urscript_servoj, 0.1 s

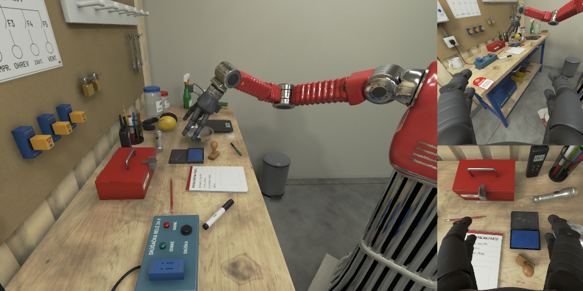R joints -15 69 41 94 -127 81 -61, 422 -753 164, 45 -38 -81, -66 -75 -2, 126, tips 18 -74 147, 18 74 147, -18 74 147, -18 -74 147. L joints 52 32 -27 80 117 -85 16, 557 118 226, -10 -96 -26, -97 15 -19, 126, tips 18 74 147, 18 -74 147, -18 -74 147, -18 74 147. Torso joints 464. Camera 934 -161 498, -67 -58 -47, -67 75 3
servoj([-0.2545, 1.1969, 0.7172, 1.6452, -2.2242, 1.4136, -1.0655]) # right
rq_move(0) # right
set_thumb([0.018, -0.074, 0.147]) # right
set_index([0.018, 0.074, 0.147]) # right
set_middle([-0.018, 0.074, 0.147]) # right
set_ring([-0.018, -0.074, 0.147]) # right
servoj([0.9039, 0.5614, -0.4673, 1.3986, 2.0362, -1.4911, 0.2801]) # left
rq_move(0) # left
set_thumb([0.018, 0.074, 0.147]) # left
set_index([0.018, -0.074, 0.147]) # left
set_middle([-0.018, -0.074, 0.147]) # left
set_ring([-0.018, 0.074, 0.147]) # left
set_torso([0.464])

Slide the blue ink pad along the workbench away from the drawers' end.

servoj([-0.2122, 1.2650, 0.5773, 1.4843, -2.1871, 1.3338, -1.0471]) # right
